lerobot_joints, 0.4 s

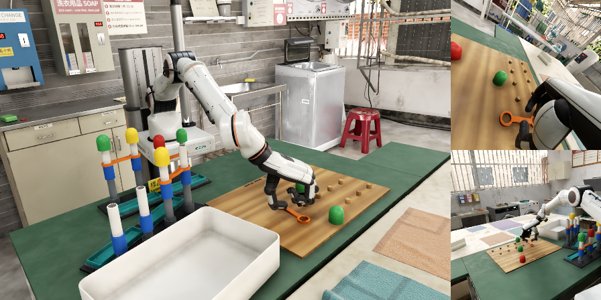R joints 5 58 54 25 72 -112, 814 86 846, 3 6 -100, 40 92 7, 11, tips 24 44 154, 25 90 156, 9 62 105, -14 58 94, -30 55 85. Torso joints 478. Base. Camera 1417 -451 1317, -82 46 -34, 50 86 -6
{"j1.pos": 4.9, "j2.pos": 58.2, "j3.pos": 54.5, "j4.pos": 25.4, "j5.pos": 71.8, "j6.pos": -112.1, "grip.pos": 8, "thumb_x.pos": 24.3, "thumb_y.pos": 43.6, "thumb_z.pos": 154.4, "index_x.pos": 25.0, "index_y.pos": 89.8, "index_z.pos": 156.3, "middle_x.pos": 8.9, "middle_y.pos": 61.6, "middle_z.pos": 105.5, "ring_x.pos": -13.7, "ring_y.pos": 57.5, "ring_z.pos": 93.8, "little_x.pos": -30.2, "little_y.pos": 55.3, "little_z.pos": 84.8, "t1.pos": 477.7, "forward.pos": 0.0, "left.pos": 0.0, "turn_left.pos": 0.0}

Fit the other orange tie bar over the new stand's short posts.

{"j1.pos": 5.1, "j2.pos": 58.1, "j3.pos": 54.8, "j4.pos": 25.6, "j5.pos": 71.7, "j6.pos": -112.3, "grip.pos": 8, "thumb_x.pos": 24.4, "thumb_y.pos": 43.5, "thumb_z.pos": 154.4, "index_x.pos": 25.1, "index_y.pos": 89.6, "index_z.pos": 156.3, "middle_x.pos": 8.8, "middle_y.pos": 61.6, "middle_z.pos": 105.5, "ring_x.pos": -13.7, "ring_y.pos": 57.5, "ring_z.pos": 93.9, "little_x.pos": -29.9, "little_y.pos": 55.3, "little_z.pos": 84.9, "t1.pos": 477.6, "forward.pos": -0.1, "left.pos": 0.2, "turn_left.pos": 0.0}
